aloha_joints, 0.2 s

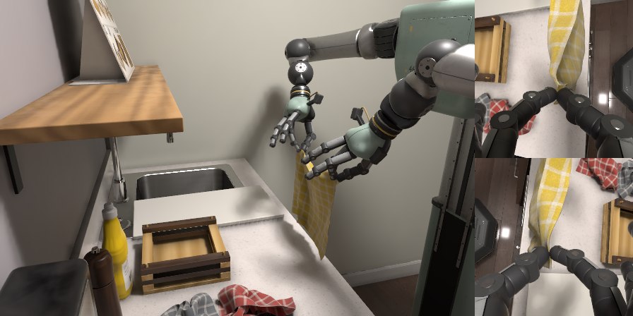R joints 74 63 -78 134 -57 -7 141, 438 -106 1168, 21 55 -81, 92 16 35, 0, tips 0 -14 146, 23 77 145, 0 3 147, -23 77 145. L joints 59 60 -60 136 -67 -15 150, 439 109 1166, 28 -50 -82, -94 2 -34, 0, tips 0 12 146, 23 -78 145, 0 -4 148, -23 -78 145. Torso joints 939. Base. Camera 839 753 1465, -23 -91 -33, -97 25 -1
[1.025, 1.039, -1.045, 2.375, -1.178, -0.258, 2.612, 0.00, 0.000, 0.012, 0.146, 0.023, -0.078, 0.145, 0.000, -0.004, 0.148, -0.023, -0.078, 0.145, 1.294, 1.101, -1.369, 2.335, -0.991, -0.118, 2.453, 0.00, 0.000, -0.014, 0.146, 0.023, 0.077, 0.145, 0.000, 0.003, 0.147, -0.023, 0.077, 0.145, 0.939, 0.000, 0.000, 0.000]

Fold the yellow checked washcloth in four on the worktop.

[1.025, 1.039, -1.044, 2.375, -1.178, -0.258, 2.612, 0.00, 0.000, -0.003, 0.139, 0.023, -0.078, 0.145, 0.000, 0.020, 0.135, -0.023, -0.078, 0.145, 1.294, 1.101, -1.369, 2.335, -0.991, -0.118, 2.453, 0.00, 0.000, 0.003, 0.139, 0.023, 0.077, 0.145, 0.000, -0.019, 0.135, -0.023, 0.077, 0.145, 0.939, 0.000, 0.000, 0.000]
